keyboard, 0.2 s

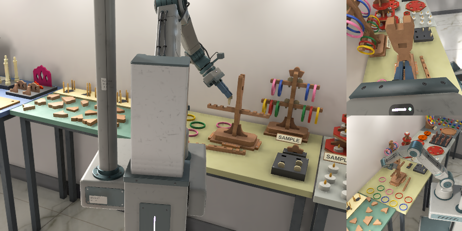R 254 483 1532, 67 68 -29, -40 0 -92, 4. Base. Camera 692, 1 36 93, 100 -4 0

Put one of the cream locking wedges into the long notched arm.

> d12 f5 s5 x4
